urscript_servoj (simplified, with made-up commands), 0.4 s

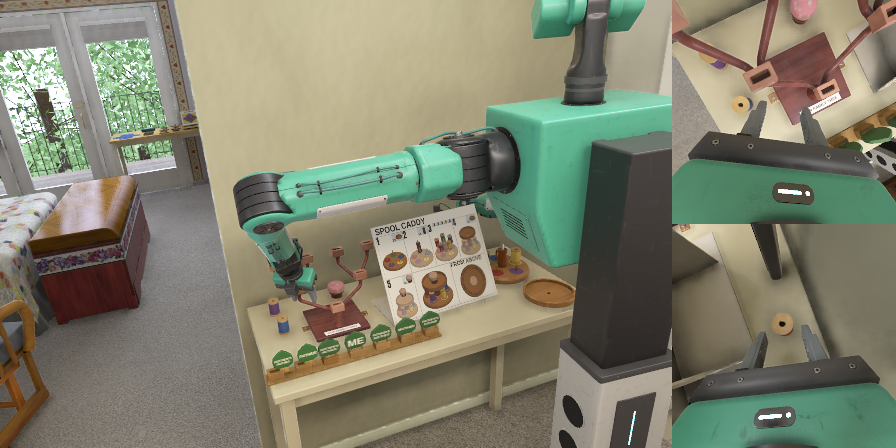R joints 46 10 -61 62 -111 59 -51, 650 63 71, 5 57 -82, 100 -8 1, 50. L joints 80 94 -120 102 -79 27 -35, 423 568 131, 38 -23 -90, -50 -86 1, 51. Torso joints 787. Base. Camera -795 676 849, 91 -17 -38, -21 -97 -9
right: servoj([0.7964, 0.1665, -1.0602, 1.0844, -1.9306, 1.0305, -0.8880])
right: rq_move(138)
left: servoj([1.3894, 1.6347, -2.0968, 1.7769, -1.3859, 0.4672, -0.6064])
left: rq_move(138)
set_torso([0.787])
set_base([0.000, 0.000, 0.0000])

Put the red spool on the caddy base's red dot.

right: servoj([0.7958, 0.1673, -1.0598, 1.0851, -1.9301, 1.0308, -0.8881])
left: servoj([1.3073, 1.5124, -2.1332, 1.4586, -0.8358, 0.4497, -1.1586])
set_base([0.000, 0.000, -0.0004])
